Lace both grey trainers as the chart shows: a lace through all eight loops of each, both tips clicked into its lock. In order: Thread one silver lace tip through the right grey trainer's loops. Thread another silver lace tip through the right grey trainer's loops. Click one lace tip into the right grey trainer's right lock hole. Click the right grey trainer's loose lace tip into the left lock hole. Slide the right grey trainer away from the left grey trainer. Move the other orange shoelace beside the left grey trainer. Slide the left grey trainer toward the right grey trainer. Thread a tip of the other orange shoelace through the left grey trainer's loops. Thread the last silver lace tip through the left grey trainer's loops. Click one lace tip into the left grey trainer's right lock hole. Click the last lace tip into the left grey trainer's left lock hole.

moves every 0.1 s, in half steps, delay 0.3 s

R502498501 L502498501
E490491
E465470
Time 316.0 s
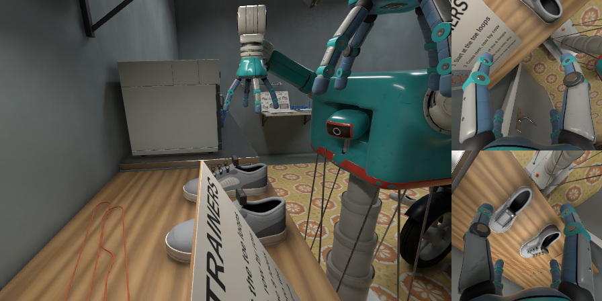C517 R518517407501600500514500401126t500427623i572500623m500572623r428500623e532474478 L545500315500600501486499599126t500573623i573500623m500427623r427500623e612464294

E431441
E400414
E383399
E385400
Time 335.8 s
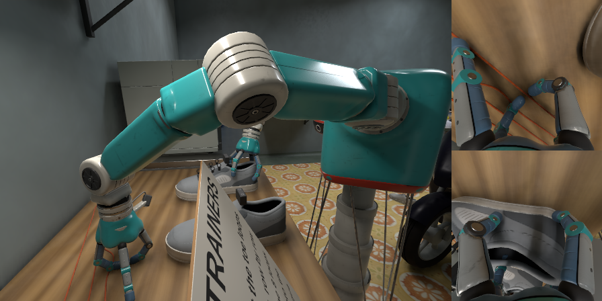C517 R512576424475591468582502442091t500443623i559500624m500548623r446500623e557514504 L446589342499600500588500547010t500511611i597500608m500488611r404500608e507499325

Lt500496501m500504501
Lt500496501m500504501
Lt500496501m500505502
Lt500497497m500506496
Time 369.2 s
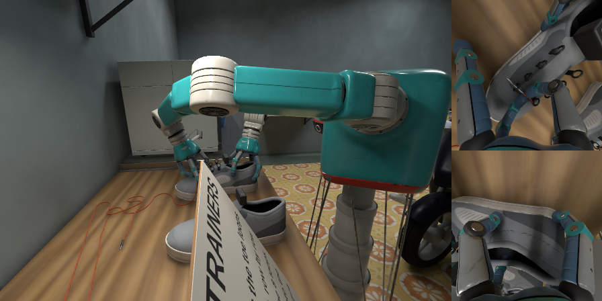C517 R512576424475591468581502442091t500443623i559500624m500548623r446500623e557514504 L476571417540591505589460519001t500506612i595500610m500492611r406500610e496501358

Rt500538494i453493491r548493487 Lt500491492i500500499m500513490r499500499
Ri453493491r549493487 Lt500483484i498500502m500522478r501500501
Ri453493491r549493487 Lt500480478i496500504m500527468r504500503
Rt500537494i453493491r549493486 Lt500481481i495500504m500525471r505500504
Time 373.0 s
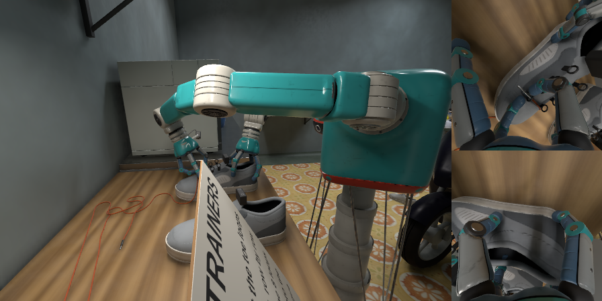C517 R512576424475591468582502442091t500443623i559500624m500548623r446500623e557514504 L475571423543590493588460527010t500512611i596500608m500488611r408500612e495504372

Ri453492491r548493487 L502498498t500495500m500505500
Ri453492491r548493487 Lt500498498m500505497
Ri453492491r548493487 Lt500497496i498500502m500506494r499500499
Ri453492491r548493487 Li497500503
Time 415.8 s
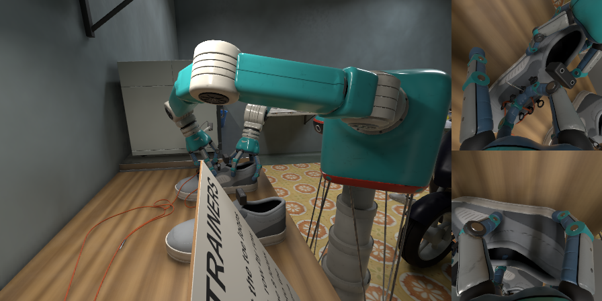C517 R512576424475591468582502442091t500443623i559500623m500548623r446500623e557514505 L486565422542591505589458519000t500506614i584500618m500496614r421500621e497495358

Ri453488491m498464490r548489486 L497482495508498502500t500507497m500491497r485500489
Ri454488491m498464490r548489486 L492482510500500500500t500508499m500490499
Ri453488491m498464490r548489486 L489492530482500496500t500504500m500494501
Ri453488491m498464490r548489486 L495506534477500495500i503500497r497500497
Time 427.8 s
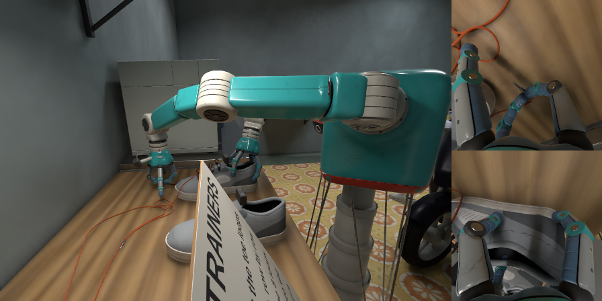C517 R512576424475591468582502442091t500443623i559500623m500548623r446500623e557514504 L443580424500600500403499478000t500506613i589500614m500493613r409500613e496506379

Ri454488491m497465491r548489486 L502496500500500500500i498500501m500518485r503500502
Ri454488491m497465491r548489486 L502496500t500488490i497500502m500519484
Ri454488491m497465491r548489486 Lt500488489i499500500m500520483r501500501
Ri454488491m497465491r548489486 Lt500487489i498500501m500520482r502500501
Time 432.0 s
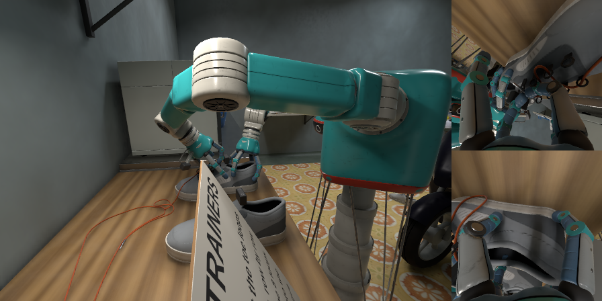C517 R512576424475591468582503443091t500443623i559500623m500548623r446500623e557514504 L492562417557577529424563483000t500506613i576500622m500493613r424500622e499497345

Ri454488492m497465491r548488486
Ri454488491m497465491r548488486
Ri454488492m497465491r548488486
Ri454488492m497465491r548488486
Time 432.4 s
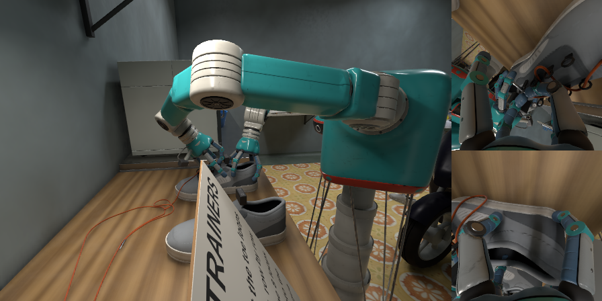C517 R512576424475591468582502443091t500443623i559500623m500548623r446500623e557514504 L492562417560577519424563483000t500506613i576500622m500493613r424500622e498497349

Ri454488491m497465491r548488486 L502498498498502500500t500482482i501500499m500526472r499500499
Ri453488491m497465491r548488486 L502498500t500490489i509500495m500516483r492500495
Ri453488492m497465491r548488486 L500498502498502500500t500502496i515500492m500501494r488500493
Ri454487492m497465491r548488486 Lt500507499i515500491m500494498r485500490
Rt500538494i454487492m497465491r548488486 L499498504t500508499i511500492m500493499r486500490
Ri454487492m497465491r548488486 L498500508t500506501i507500494
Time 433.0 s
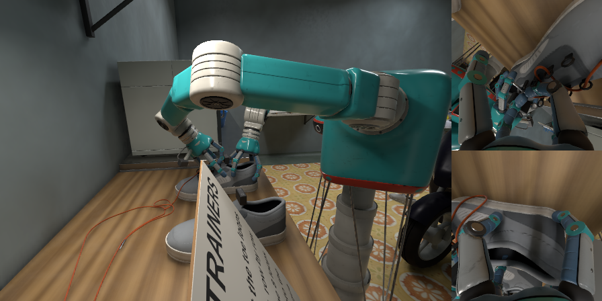C517 R512576424475591468582503443091t500443623i559500623m500548623r446500623e557514504 L493563417561577517424563483000t500507612i584500618m500493612r418500618e497497351

Rt500537494i453487491m497465491r548488486 L497502512t500502500i506500495r496500497
Ri453487491m497465491r548488486 L499502512i503500497m500496502r498500499
Ri454487491m497465491r548488486 L502502511t500499500i502500498
Ri454487491m497465491r548488486 L503500507m500496502
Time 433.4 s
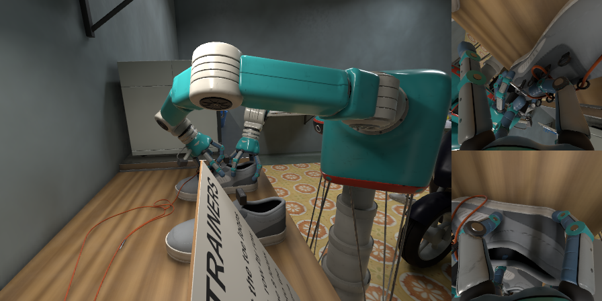C517 R512576424475591468582502443091t500443623i559500623m500548623r446500623e557514505 L492563418561577517424563483012t500514611i594500611m500488610r405500609e497498352

Ri454487491m497465491r548488486 Lm500496503
Ri454487491m497465491r548488486
Ri454487491m497465491r548488486 Lr499500499
Ri454487491m497465491r548488486
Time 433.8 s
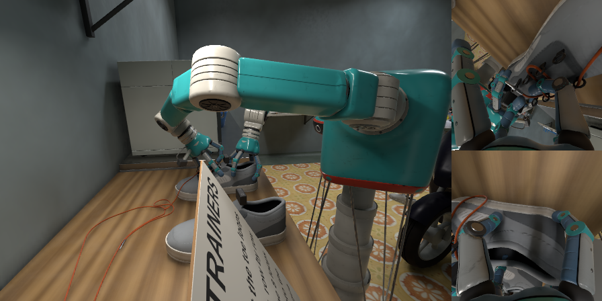C517 R512576424475591468582502442091t500443623i559500623m500548623r446500623e557514505 L491563419561577517424563483012t500513611i596500609m500488610r404500609e497498353

Ri454487491m497465491r548488486 Lt500501501
Ri454487491m497465491r548488486 Lt500496501m500503501
Ri454487491m497465491r548488486 Lm500504501
Ri454487492m497465491r548488486 Lt500495500m500505500
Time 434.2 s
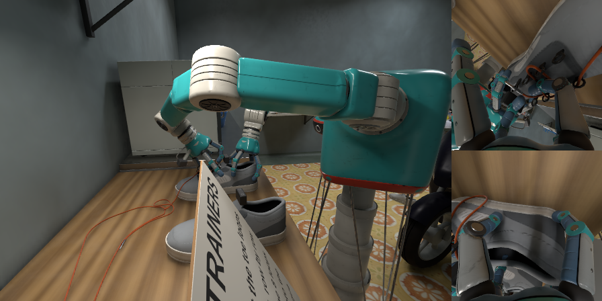C517 R512576424475591468582502442091t500443623i559500623m500548623r446500623e557514505 L491563419561577517424563483012t500513611i596500609m500488611r405500610e497498353

Ri454487491m497465491r548488486 Lt500495500m500505500
Ri453487491m497465491r548488486 Lt500495500m500506500
Ri454487491m497465491r548488486 Lt500495500m500506500
Ri454487492m497465491r548488486 Lt500494499m500507501
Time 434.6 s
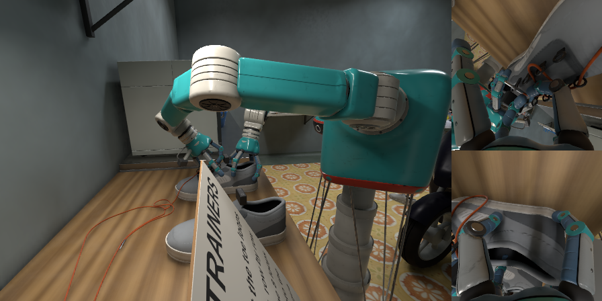C517 R512576424475591468582502443091t500443623i559500623m500548623r446500623e557514505 L492564420561577517424563483002t500507611i596500609m500492612r405500610e497498354

Ri454487492m497465491r548488486 Lt500497498m500504498
Ri453487491m497465491r548488486 Lt500490492i498500501m500514489r500500499
Ri453487491m497465491r548488486 Lt500484485i495500504m500524477r502500502
Ri454487492m497465491r548488486 Lt500479479i495500504m500529467r505500504
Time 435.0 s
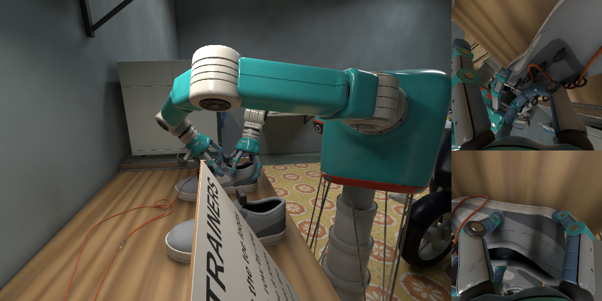C517 R512576424475591468582502443091t500443623i559500623m500548623r446500623e557514505 L492563420561578517424563483000t500505614i596500609m500494615r405500610e497498354

Ri454487492m497465491r548488486 Li495500504r505500504
Ri454487491m497465491r548488486 Li495500504r505500504
Ri453487491m497465491r548488486 L501496496t500483483i494500504m500526474r506500504
Ri453487491m497465491r548488486 L502494492t500486487i494500504m500521481
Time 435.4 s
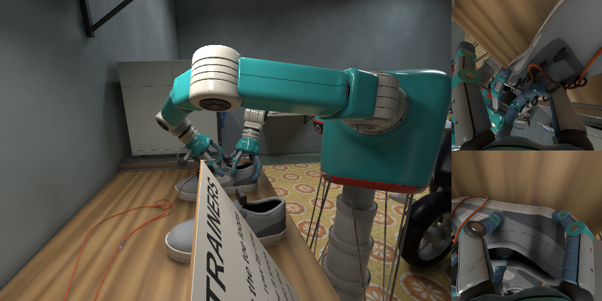C517 R512576424475591468582502443091t500443623i559500623m500548623r446500623e557514505 L492564420561577517424563483000t500504613i591500613m500495614r410500614e497498354

Ri454487492m497465491r548488486 L504494491t500489490i494500504m500517486r504500503
Ri454487491m497465491r548488486 L504496489i494500503r504500502
Ri454487491m497465491r548488486 L503496488i494500503
Ri454487492m497465491r548488486 L502496490t500488489i494500503m500518484r501500501
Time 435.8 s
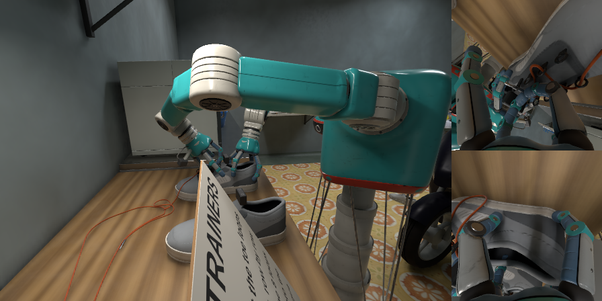C517 R512576424475591468582502443091t500443623i559500623m500548623r446500623e557514505 L492563419561577517424563483000t500505614i585500617m500494614r415500618e497498353

Ri454487491m497465491r548488486 Lt500488490i495500502m500518485r503500501
Ri453487491m497465491r548488486 Li496500502r502500501
Ri453487491m497465491r548488486 Lr501500500
Ri454487492m497465491r548488486 Lr502500501
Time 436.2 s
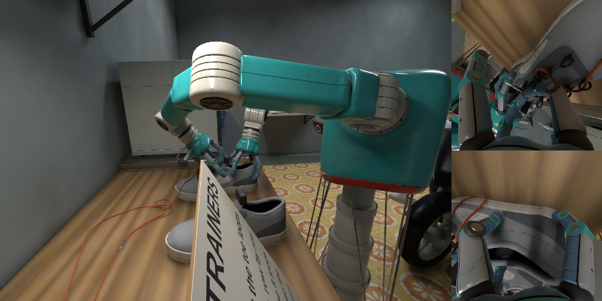C517 R512576424475591468582502443091t500443623i559500623m500548623r446500623e557514504 L492563417561577517424563483000t500504614i577500621m500494615r418500619e497497351

Ri454487492m497465491r548488486
Ri454487491m497465491r548488486 Lr503500501
Ri453487491m497465491r548488486 L502498500t500490490i502500499m500516486r501500500
Ri454487491m497465491r548488486 L503500503503504503500t500496494i509500495m500508491r492500496
Ri454487491m497465491r548488486 L502496502502504502500t500505497i515500491m500497495r486500492
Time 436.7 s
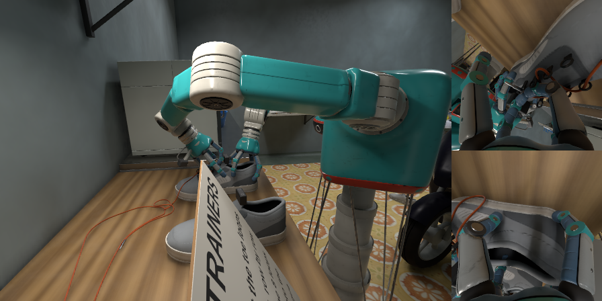C517 R512576424475591468582502443091t500443623i559500623m500548623r446500623e557514504 L492563417561577517424563483000t500505614i575500622m500494615r422500621e497497351

Ri454487491m497466491r548488486 L494486501494502499500t500508498i515500491m500493497r485500489
Ri454487491m497466491r548488486 L492482490498500500500t500508499i511500492m500492498r489500491
Ri454487491m497466491r548488486 L500490471514500503500t500505500i507500495
Rt500538494i454487492m497465492r548488487 L510502465523500505500i505500496m500497500r494500495
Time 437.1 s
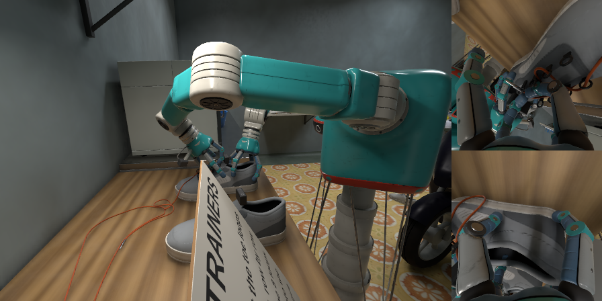C517 R512576424475591468582502443091t500443623i559500623m500548623r446500623e557514504 L492563417560578516424563485000t500507611i585500616m500493611r413500616e497497351

Ri453487491m497466491r548488486 L517514479522502505500t500501501m500500501r494500495
Rt500536494i453487491m497466491r548488486 L516516499514502503500r497500497
Ri453487491m497466491r548488486 Li501500499
Rt500537494i454487491m497466491r548488486 L503502503t500501502r499500499
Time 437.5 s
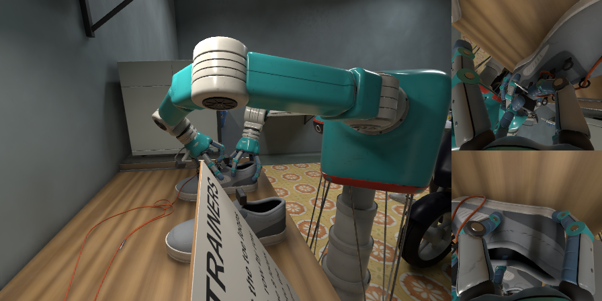C517 R512576424475592469582503443091t500443623i559500623m500548623r446500623e557514504 L493562412559577525422562492013t500513610i595500609m500486611r405500610e499497343

Ri454487491m497466491r548488486 L503502503500500498500r497500497
Ri454487491m497466491r548488486 Lr497500497
Ri454487491m497466491r548488486 Lt500502501r497500497
Ri454487491m497466491r548488486 Lr498500498
